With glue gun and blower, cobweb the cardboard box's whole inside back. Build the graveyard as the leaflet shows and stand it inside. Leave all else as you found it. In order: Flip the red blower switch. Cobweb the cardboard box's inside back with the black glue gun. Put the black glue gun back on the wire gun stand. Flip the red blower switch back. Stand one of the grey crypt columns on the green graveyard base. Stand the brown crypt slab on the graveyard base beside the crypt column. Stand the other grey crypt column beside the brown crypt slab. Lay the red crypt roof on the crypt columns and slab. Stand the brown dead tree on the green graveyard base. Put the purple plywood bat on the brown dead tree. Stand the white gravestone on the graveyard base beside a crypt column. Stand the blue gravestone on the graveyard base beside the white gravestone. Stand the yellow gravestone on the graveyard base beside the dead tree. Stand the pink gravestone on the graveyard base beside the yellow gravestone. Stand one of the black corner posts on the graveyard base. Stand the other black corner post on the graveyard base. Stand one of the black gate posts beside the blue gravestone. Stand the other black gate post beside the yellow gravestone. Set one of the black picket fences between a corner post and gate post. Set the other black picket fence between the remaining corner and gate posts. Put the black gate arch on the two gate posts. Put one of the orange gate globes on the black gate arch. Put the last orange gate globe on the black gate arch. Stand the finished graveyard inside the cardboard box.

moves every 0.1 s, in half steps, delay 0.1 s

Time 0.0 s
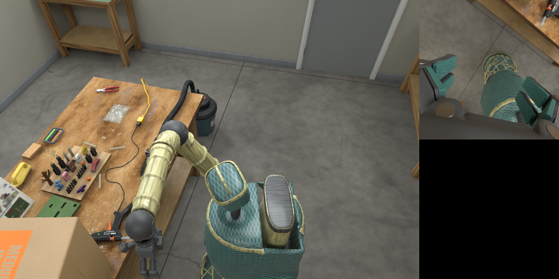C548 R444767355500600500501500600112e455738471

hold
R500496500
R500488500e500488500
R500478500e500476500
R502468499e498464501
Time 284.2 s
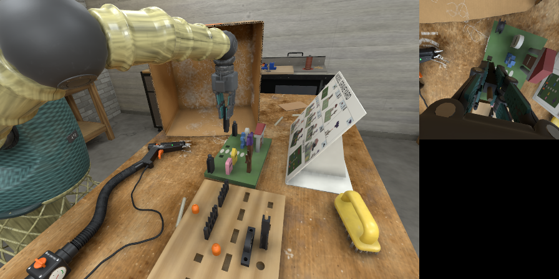C531 R505576424499600500591500459015e446502321

R498552501e509524498
R500544500e507520500
R500532500e504512499
R498520501e503508500
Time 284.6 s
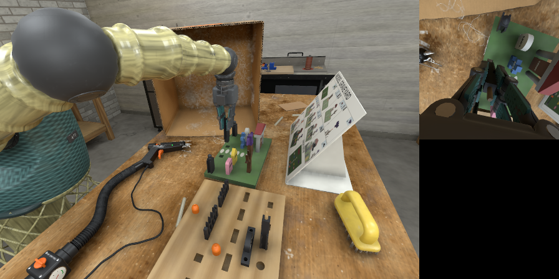C531 R505589424499600500591500459015e448508321

R498508501e502504499
hold
R500498500
hold
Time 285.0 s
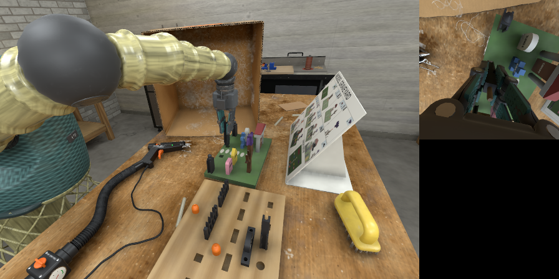C531 R505591424499600500591500459015e449508321

hold
R500502500
R503506500502502499500
R503506500
hold
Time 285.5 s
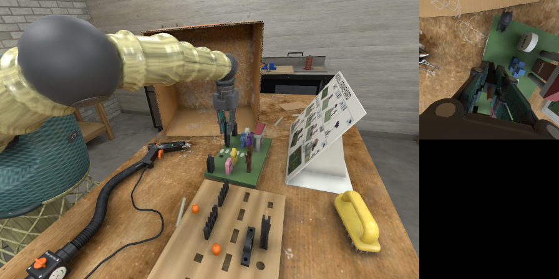C531 R505591424500600500591500458015e449508321

R498504501
R498508501
R500512500
R500512500
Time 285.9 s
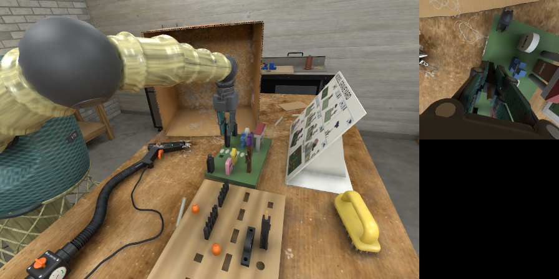C531 R505593424500600500591500458015e449509321

R500512500
R500512500
R500510500
R498510501
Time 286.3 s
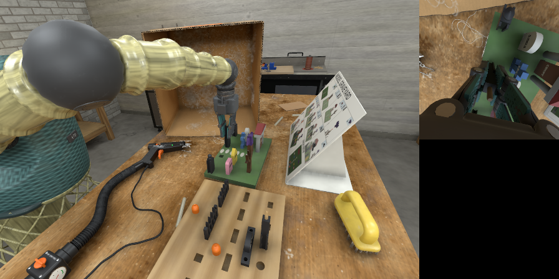C531 R505595424500600500591500458015e449510321

R498506501
hold
R500500500
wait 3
R500500500500500500515
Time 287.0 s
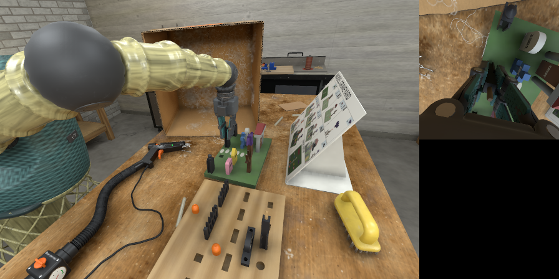C531 R505597424500600500591500458015e450510321

hold
hold
hold
hold
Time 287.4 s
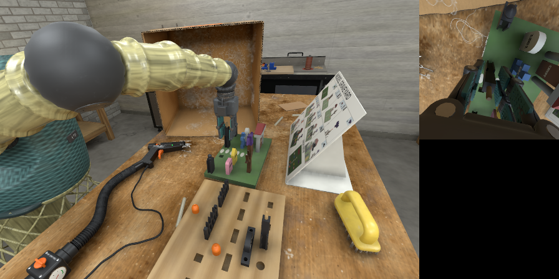C531 R505597424500600500591500458030e450510321

hold
R498496501
R498488501
R500476500e499496498
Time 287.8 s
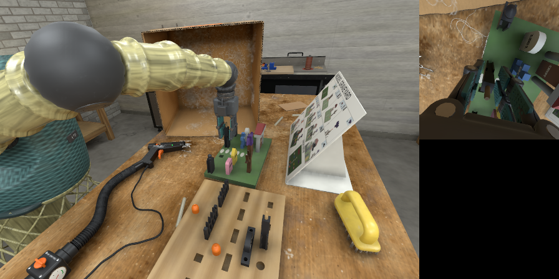C531 R505596424500600500591500458030e449510321

R500456500e495488496
R500438500e490474500
R498422501e487468500
R499414498e484464499
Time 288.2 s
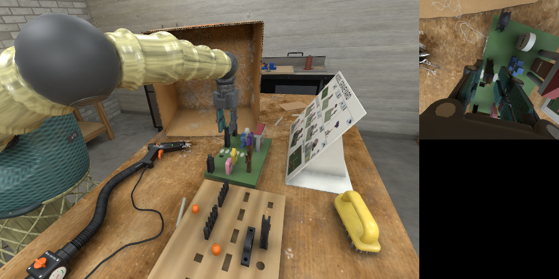C531 R505586424500600501591500458030e447505320

R502424486e483468491
R504438466e482476476
R507458440500498500500e480488455
R509476417e477498437
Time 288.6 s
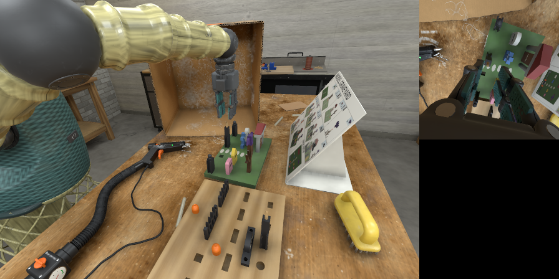C531 R506570419500600500591500459030e443500314

R510494399498498501500e472504428
R512500390498498501500e470510422
R513500389500498500500e466512420
R513502389500498500503e464514424
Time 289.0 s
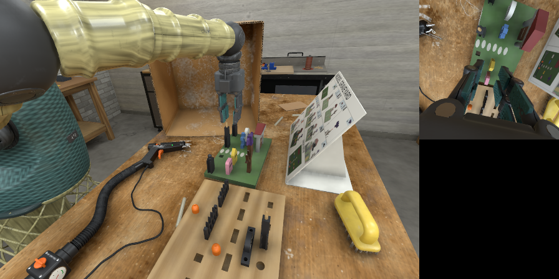C531 R508569400500600500592500460030e439501302

R512502387e464516427
R512502387497498500500e464516430
R512502387e463516435
R513502389500498500500e461516439
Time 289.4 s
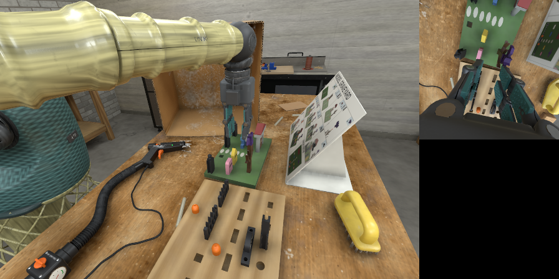C531 R511569376500600500592500461033e431504286

R513500389500498500500e462520441
R513500389e463518445
R513502392497498500500e465516451
R511502396e466516456
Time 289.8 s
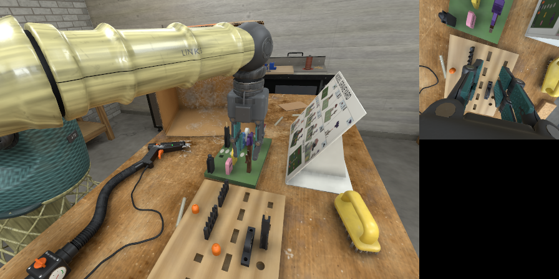C531 R514569351500600501593500462033e422508273

R510500404500498500500e468514462
R508500415e473514468
R508500428e478512474
R507502440e481510479
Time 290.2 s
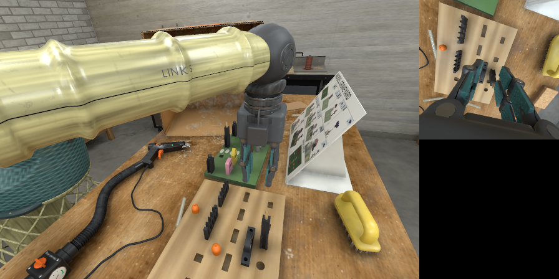C531 R517570328500600501593500464033e414513263

R505506454e488510484
R504512466
R503520480
R501526492
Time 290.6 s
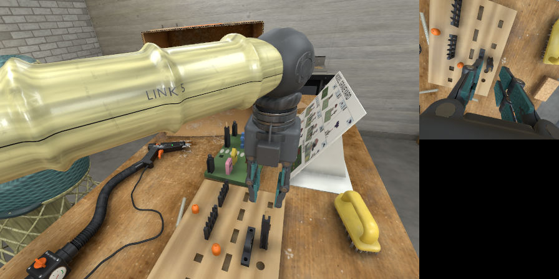C531 R518571319500600501593500464033e413514260

R500524497
R499518498
R498508501
hold
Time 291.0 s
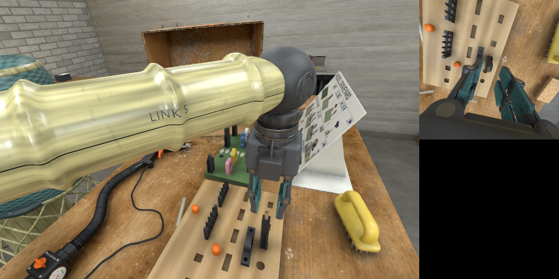C531 R518577318500600500593500464033e412516259

hold
R500506500
R500516500
R500530500
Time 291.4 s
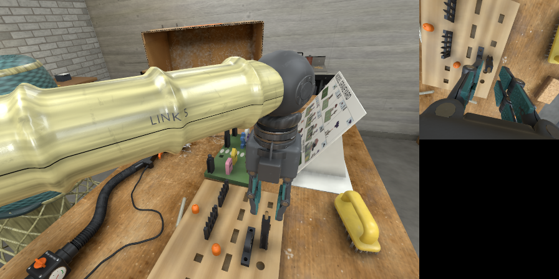C531 R518579318500600500593500464033e412516259

R500540503e502518496
R500546503e505522496
R498548501e506520498
R498548501e503516498
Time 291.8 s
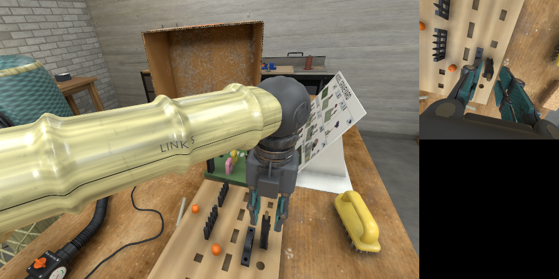C531 R518588318500600500593500464033e413520259

R498544501e503516498
R500534503e504514499
R498522501
R498510501
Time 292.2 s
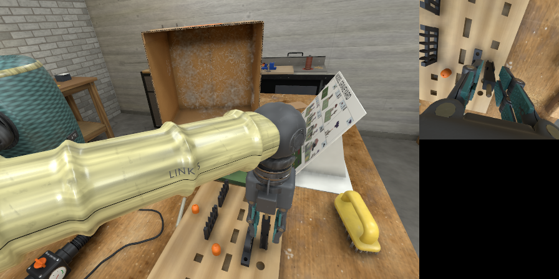C531 R518596318500600500593500464033e414523258

hold
hold
R501498502498500501475
hold
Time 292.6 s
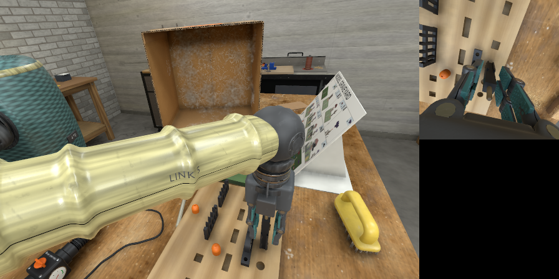C531 R518596318500600500593500464033e414523258

hold
hold
hold
hold
R498490501
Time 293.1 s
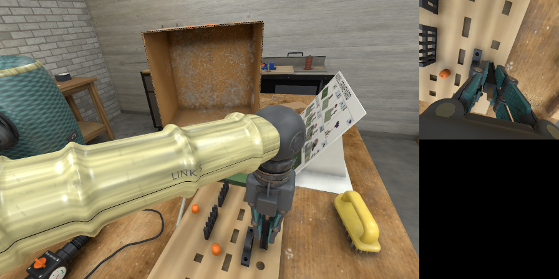C531 R518596318500600500593500464015e414523259

R498478501
R498458501
R500442503
R497432510e494480502
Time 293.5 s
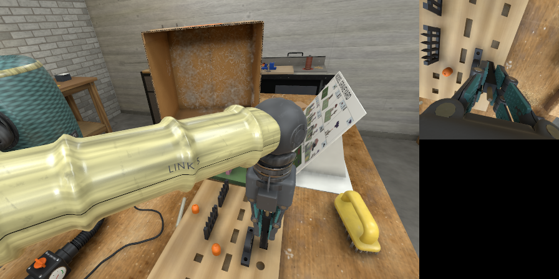C531 R518590318500600500593500464015e413519259

R496430521e500480507
R492444542e505478514
R486460564e513478520
R482476585500502500500e517476525
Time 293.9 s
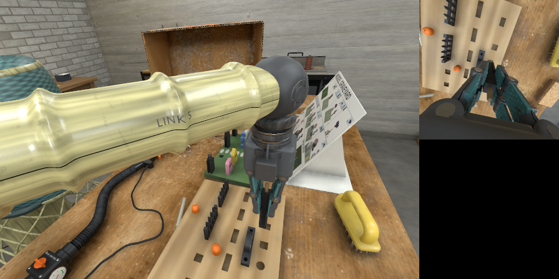C531 R517577324500600500593500464015e414515262

R480482599e524478532
R478490605500502500500e528480536
R476492607500502500500e529480538
R476492607e530478542
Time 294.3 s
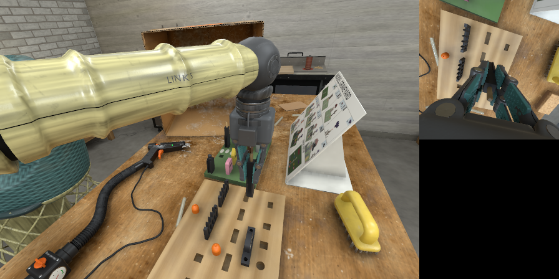C531 R512574345500600499593499462015e420510269

R476490604501502502500e531482544
R478492605501504502500e532482548
R478492605e532478551
R478490605500502500500e531478554
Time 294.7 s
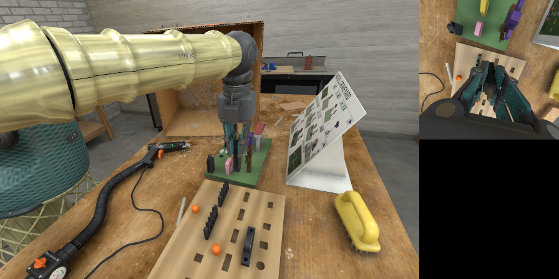C531 R507573367500600499592500460015e427505280

R476490604e531480557
R477492598500502500500e528482556
R480492589e526484553
R483492579503502500500e522486549
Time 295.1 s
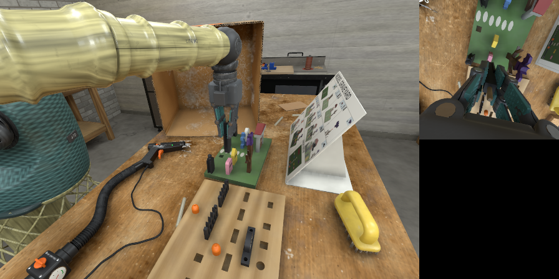C531 R502571387500600499591500459015e432502290

R484494571e520488545
R486496561e516492538
R489500549e514496532
R492510536e513502523
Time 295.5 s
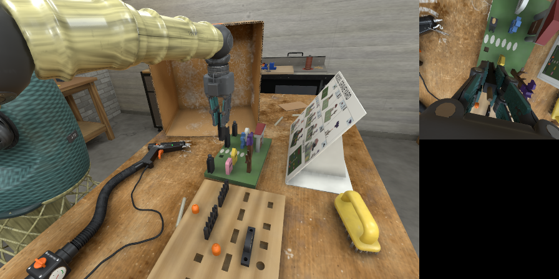C531 R499570402500600500591500458015e437499300

R495522524
R497536512
R499546506
R498552501e510522500
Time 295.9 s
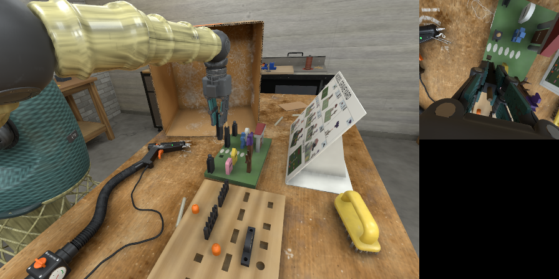C531 R498576408500600500591500459015e440501304

R498552501e512526499
R498550501e510524500
R500540500e508518501
R500530500e506514501
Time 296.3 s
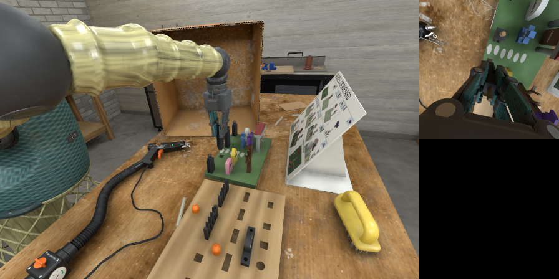C531 R498586408500600500591500459015e441505304

R500518500e503506500
R500508500e503504500
hold
hold
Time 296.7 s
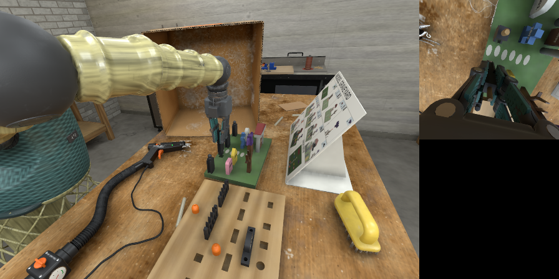C531 R498590408500600500591500459015e442507304

hold
R498502501
R498506501
R498510501499500498500
R498512501
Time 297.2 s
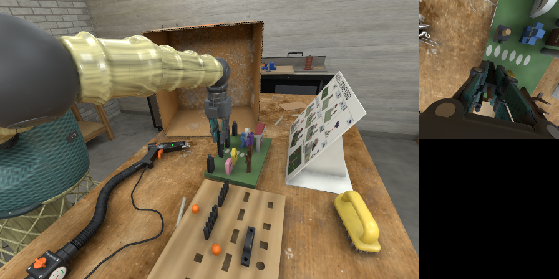C531 R498591408500600500591500459015e442507304

R498510501
R500510500
R500512500
R498512501
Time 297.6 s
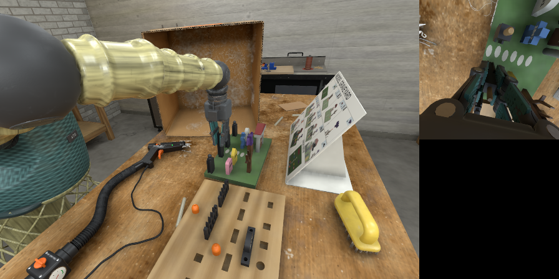C531 R498594408500600500591499459015e443508304

R498510501
R500510500
R500510500
hold
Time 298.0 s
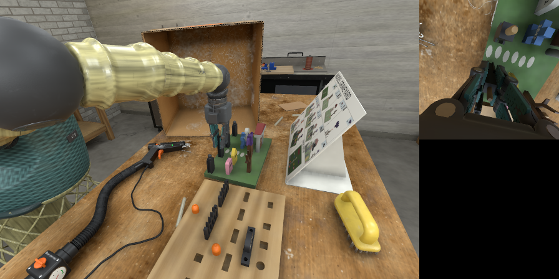C531 R497596408500600500591499459015e443509305

hold
hold
hold
R500500500500500500515
hold
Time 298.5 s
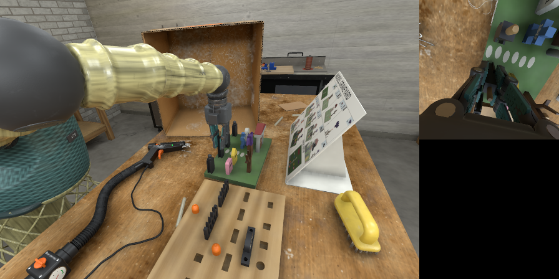C531 R497597408500600500591499459015e443509305

hold
hold
hold
hold
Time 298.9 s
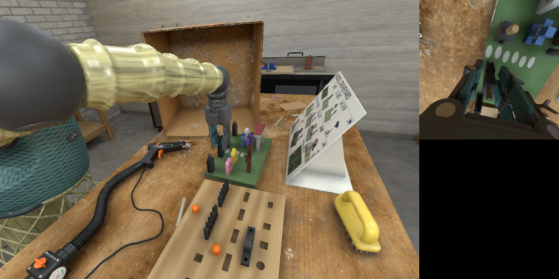C531 R497597408500600500591499459030e443509305

hold
R498490501e500506497
R498478501e498498497
R500458500e493486498
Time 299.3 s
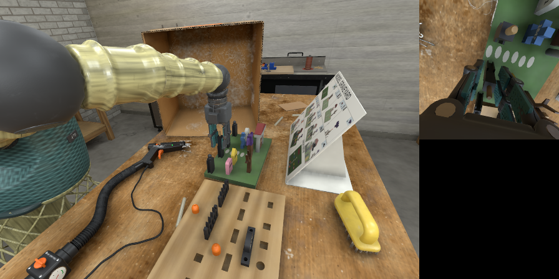C531 R497595408500600500591499459030e443509304

R500440500
R499428498
R500426493
R500442477500498500500e481482479
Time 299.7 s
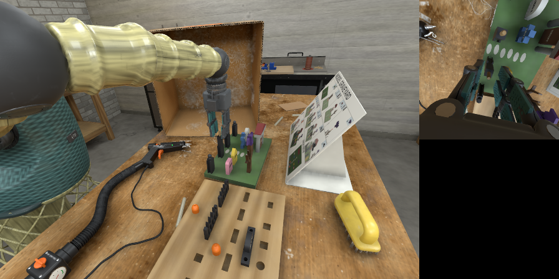C531 R497580407501600500591499459030e440502303

R500466457e479496463
R500494432500498500500e476510445
R498514416e470516435
R498528406498496501500e467522427
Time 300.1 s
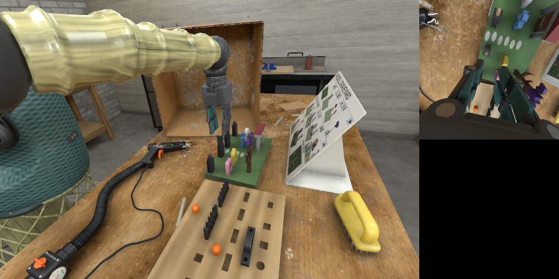C531 R497578394501600500592499460030e434503292

R497532401498496501497e464526427
R498536398500496500497e461528426
R497536401e459530430
R498534408500498500500e462530438
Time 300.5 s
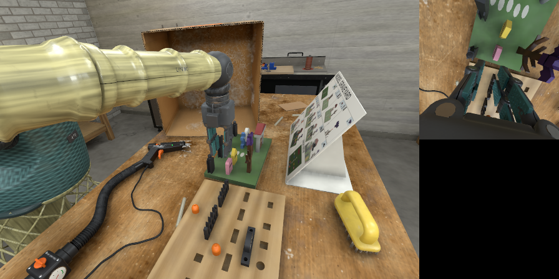C531 R497584375501600500593499462027e428508280

R498536416498498501500e467530447
R498534436498498501500
R499532456
R499524478500498500500
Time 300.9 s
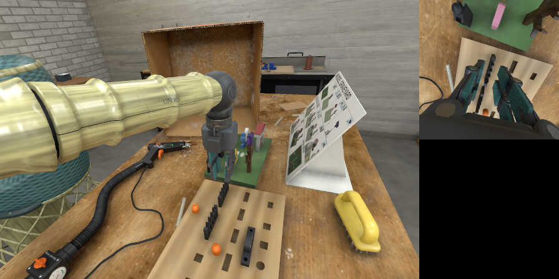C531 R497592359500600500593500464027e421514268

R500514493
R500506500
hold
hold
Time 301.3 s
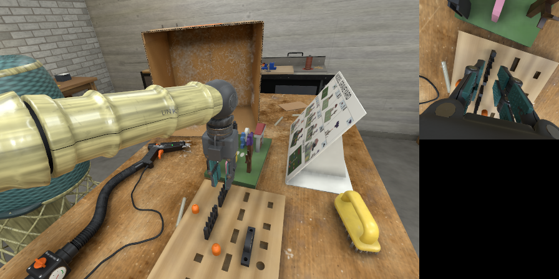C531 R497595356500600500593500464027e420516266

hold
R498508501
R498520501
R501532502
R501540502e508518501
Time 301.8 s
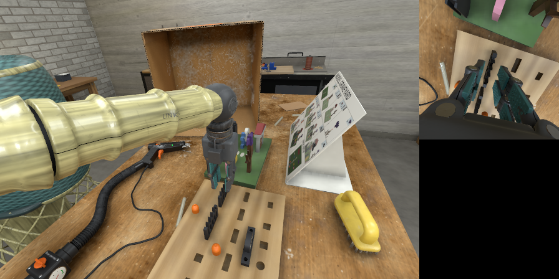C531 R497599356500600500593500464027e420517267

R498538501e507518500
R497528500e506514501
R500512500
hold
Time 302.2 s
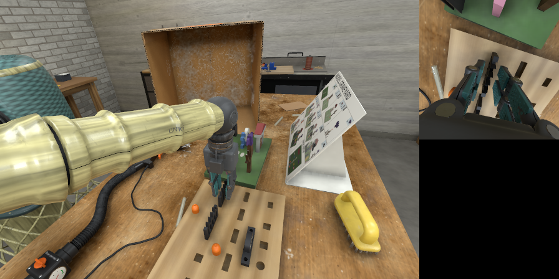C531 R497605356500600500593500464027e422520267

hold
R498500501500500500473
hold
hold
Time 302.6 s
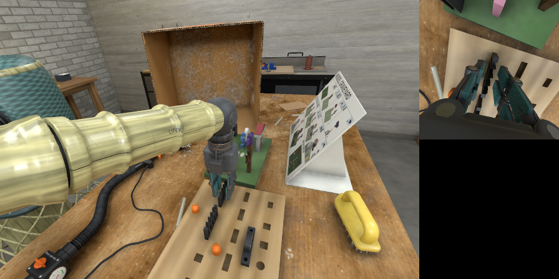C531 R497605356500600500593500464013e422520267

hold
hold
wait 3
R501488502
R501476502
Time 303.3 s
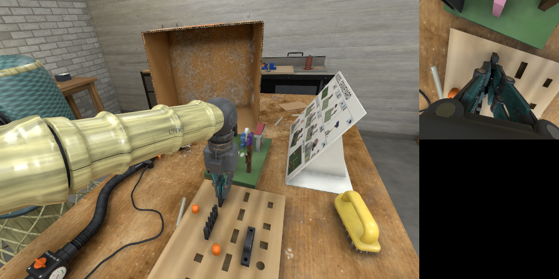C531 R497605356500600500593500464007e421519267

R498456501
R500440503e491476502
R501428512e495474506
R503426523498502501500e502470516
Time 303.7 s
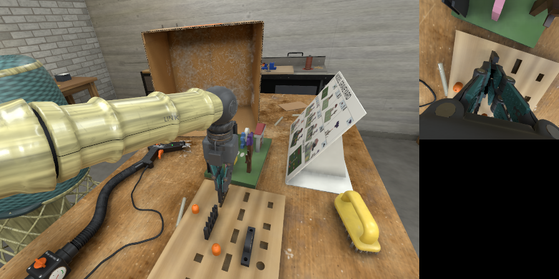C531 R497595357500600500593500464008e420515267

R507432545e517468532
R511444567e528468546
R516452586500502500500e539468561
R517458598e544470570
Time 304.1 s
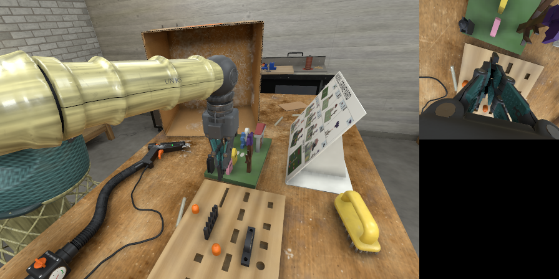C531 R498582365500600499593500463007e423509273

R517462601500502500500e543472576
R517462601502504499500e540474578
R517460601e538474579
R517460601e538478582
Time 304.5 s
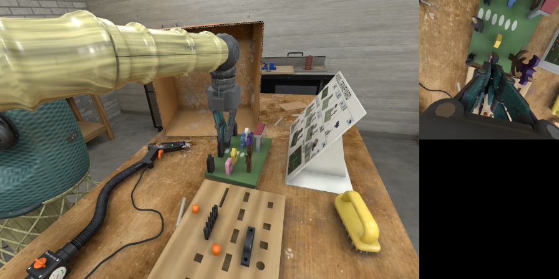C531 R502574386500600500592500461007e432503289

R518462602500502500500e535480584
R518462602500504500500e530478588
R517462598e526480586
R515464592500502497500e522484581
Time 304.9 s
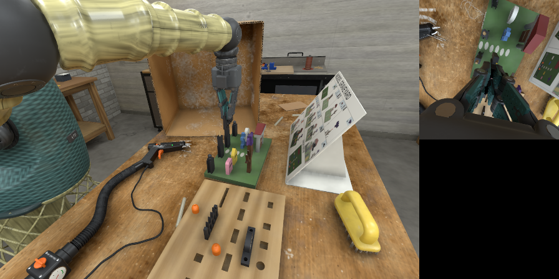C531 R506564411499600500591500459007e441497313

R512468581e519488574
R512472574e516492566
R512476564
R509480554
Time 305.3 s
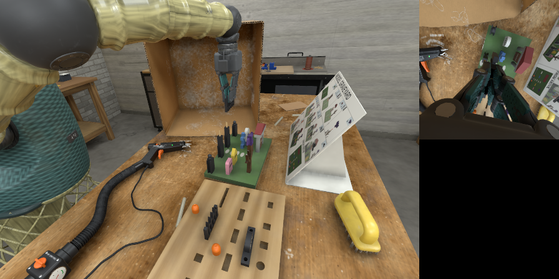C531 R509557428500600500591500459007e445495328

R505490539
R504504528
R503524518
R503540510e511522504
